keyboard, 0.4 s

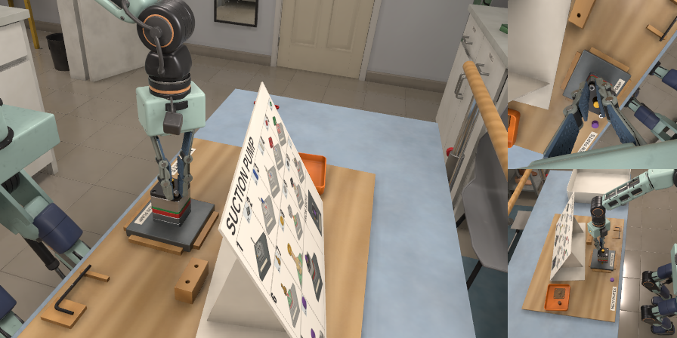R -114 441 613, 0 100 0, -89 0 -45, 14. Base. Camera 569, 3 54 84, 100 -6 0

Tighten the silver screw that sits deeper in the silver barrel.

> q20
